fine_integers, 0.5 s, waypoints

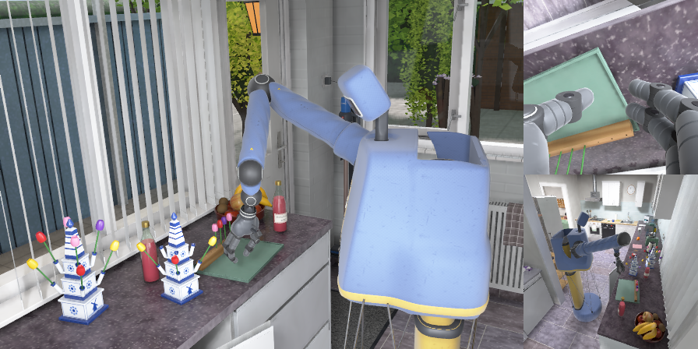R 584 -146 1066, 27 -15 -95, 59 80 4, 39, tips 0 -32 176, 15 30 178, -15 30 178. Base. Camera -46 1626 1950, 27 -92 -29, -96 -27 -5
58392,-14566,106553,8960,26883,-796,3906,0,-3175,17614,1517,2996,17785,-1517,2967,17795,0,0,0

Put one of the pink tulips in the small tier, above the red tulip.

65329,-26435,111179,13868,26719,-396,3946,0,-3174,17680,1517,3036,17779,-1517,2958,17815,-3,-9,-3
